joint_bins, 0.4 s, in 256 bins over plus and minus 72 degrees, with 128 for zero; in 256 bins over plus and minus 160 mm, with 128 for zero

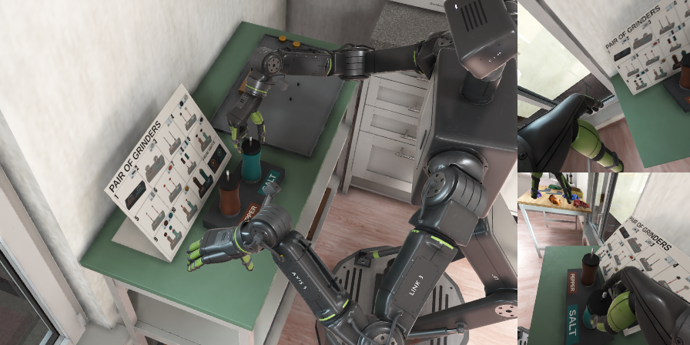R joints 51 22 -41 87 70 -77 4, 515 -27 948, -27 26 -93, 70 71 -1, 32, tips 15 14 124, 15 77 126, 7 45 63, -10 43 56, -22 42 51. L joints 32 59 -9 114 56 -90 25, 475 369 1024, 0 0 -100, -100 0 0, 96, tips 15 12 123, 21 -106 124, 4 -106 125, -13 -107 122, -28 -104 102. Torso joints 436. Base. Camera 260 935 2085, 15 -60 -78, -97 -23 0

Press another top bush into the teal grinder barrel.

130 128 129 129 129 126 129 97 128 127 128 128 131 128 128 127 135 128 126 133 128 126 131 128 128 128 128 128 128 128 255 128 128 128 128 128 128 128 128 128 128 128 128 128 128 128 128 128 128 128
